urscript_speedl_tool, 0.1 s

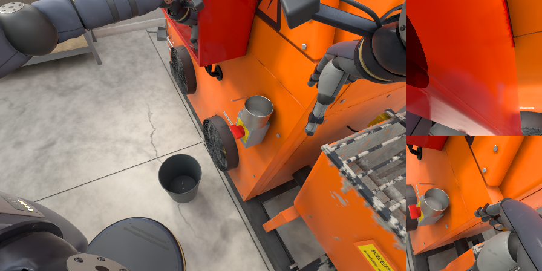R 195 243 236, 0 100 0, 37 0 93, 96, tips 15 -12 123, 21 106 124, 4 106 125, -13 107 122, -28 104 102. L 15 391 626, 18 98 -13, -65 2 -76, 6, tips 17 -32 107, 18 -62 108, 6 -44 74, -10 -40 66, -21 -39 59. Camera 1406, 1 83 56, 100 -2 0

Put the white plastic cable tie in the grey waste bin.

speedl(in_tool([0.000, 0.000, 0.000, 0.00, 0.00, 0.00]), a=5) # right
rq_move(0) # right
set_thumb([0.000, 0.000, 0.000]) # right
set_index([0.000, 0.000, 0.000]) # right
set_middle([0.000, 0.000, 0.000]) # right
set_ring([0.000, 0.000, 0.000]) # right
set_little([0.000, 0.000, 0.000]) # right
speedl(in_tool([0.011, -0.004, 0.029, -0.03, -0.27, -0.04]), a=5) # left
rq_move(240) # left
set_thumb([0.000, 0.000, 0.000]) # left
set_index([0.000, 0.000, 0.000]) # left
set_middle([0.000, 0.000, 0.000]) # left
set_ring([0.000, 0.000, 0.000]) # left
set_little([0.000, 0.000, 0.000]) # left
